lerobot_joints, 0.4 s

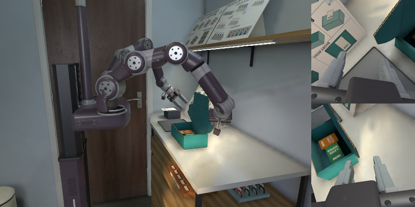R joints 24 50 15 79 -112 -62 43, 566 -214 1061, 34 75 -57, 91 -42 -1, 39. L joints 16 33 19 108 -58 -31 -12, 553 226 1054, 65 -27 -71, -70 -58 -42, 64. Torso joints 827. Base. Camera 62 -1061 1363, 21 95 -22, 98 -22 0
{"right_j1.pos": 24.1, "right_j2.pos": 49.9, "right_j3.pos": 15.2, "right_j4.pos": 78.5, "right_j5.pos": -112.1, "right_j6.pos": -62.2, "right_j7.pos": 42.8, "right_grip.pos": 42, "left_j1.pos": 15.9, "left_j2.pos": 32.8, "left_j3.pos": 19.0, "left_j4.pos": 107.9, "left_j5.pos": -58.1, "left_j6.pos": -31.4, "left_j7.pos": -11.7, "left_grip.pos": 68, "t1.pos": 827.0, "forward.pos": 0.0, "left.pos": 0.0, "turn_left.pos": 0.0}

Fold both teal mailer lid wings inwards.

{"right_j1.pos": 24.1, "right_j2.pos": 49.8, "right_j3.pos": 15.3, "right_j4.pos": 78.6, "right_j5.pos": -112.1, "right_j6.pos": -62.1, "right_j7.pos": 42.7, "right_grip.pos": 42, "left_j1.pos": 23.9, "left_j2.pos": 49.9, "left_j3.pos": 7.1, "left_j4.pos": 94.5, "left_j5.pos": -95.5, "left_j6.pos": -52.8, "left_j7.pos": 25.3, "left_grip.pos": 57, "t1.pos": 827.0, "forward.pos": 0.0, "left.pos": 0.1, "turn_left.pos": 0.0}
